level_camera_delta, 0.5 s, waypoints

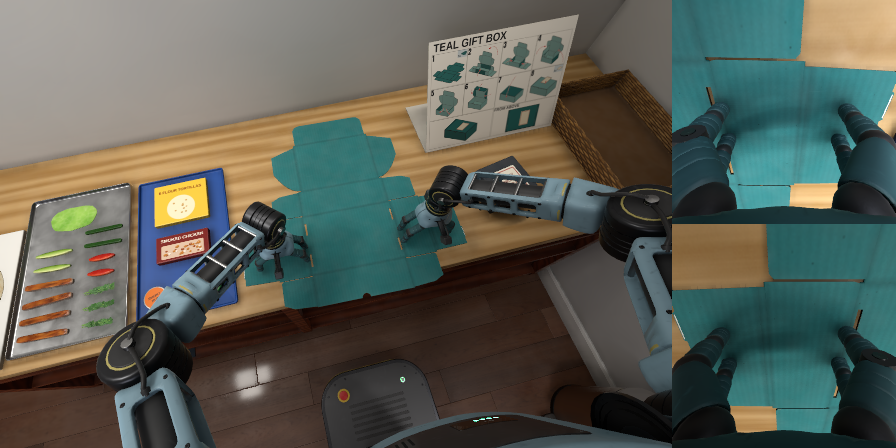R 224 806 357, 0 100 1, -98 0 -20, 107, tips 18 -62 131, 19 62 131, -19 61 131, -19 -62 131. L -157 806 279, 0 100 1, -98 0 -20, 108, tips 18 62 131, 19 -62 131, -19 -62 131, -19 61 131. Base. Camera 1681, -2 91 42, 100 2 0

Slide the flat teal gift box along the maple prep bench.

R518504433499497500497t501502501i500499500m500499500r500501500 L520503422499497500496t501498501i500502501m500502501r500499501 B500500500
